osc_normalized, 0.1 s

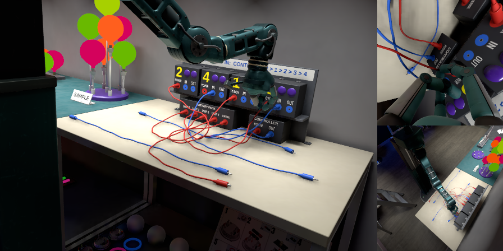R 639 -191 125, 56 -2 -83, 83 -3 56, 15, tips 0 30 107, 7 4 149, -8 4 149. Base. Camera -372 -567 367, 80 52 -29, 56 -82 8

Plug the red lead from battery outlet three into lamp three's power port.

[0.015, -0.003, 0.000, 0.000, 0.000, 0.000, 0.66, 0.000, 0.000, 0.000, 0.000, 0.000, 0.000, 0.000, 0.000, 0.000, 0.000, 0.000, 0.000]
